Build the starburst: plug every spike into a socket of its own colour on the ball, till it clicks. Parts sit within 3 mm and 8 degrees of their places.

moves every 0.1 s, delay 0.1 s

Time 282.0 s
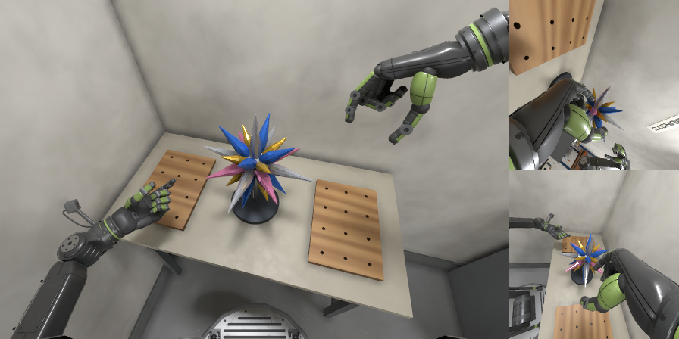C553 R550563321477593473422499563040t516509624i515584625m506544574r490540566l479539560e618570282 L443616327572440536474429435040t515491624i515416625m507457574r490460566l478461559e409618217 E500552

done
